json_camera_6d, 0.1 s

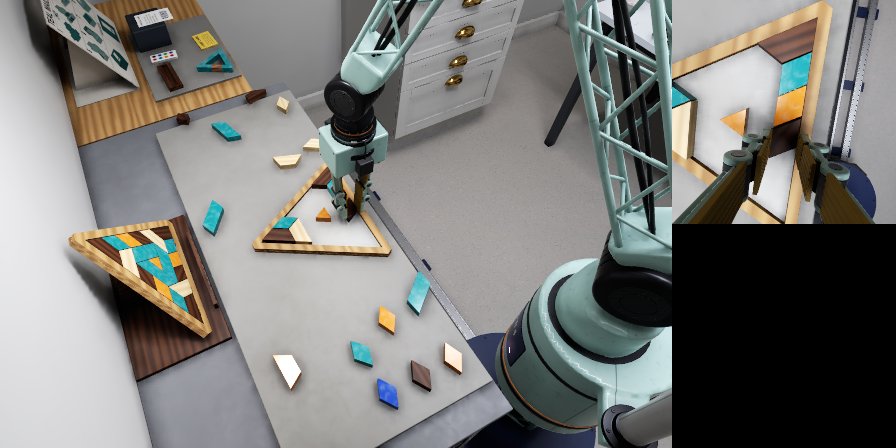R 35 -45 1101, 0 58 81, 89 -38 26, 32. Base. Camera 926, -1 -58 -81
{"arm": {"position": [0.035, -0.045, 1.101], "rotation": [-0.457, -0.723, 0.517, 0.889, -0.375, 0.262], "gripper": 0.032}, "base": [0.000, 0.000, 0.000]}

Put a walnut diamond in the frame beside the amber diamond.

{"arm": {"position": [0.035, -0.046, 1.102], "rotation": [-0.457, -0.725, 0.516, 0.890, -0.375, 0.261], "gripper": 0.042}, "base": [0.000, 0.000, 0.000]}
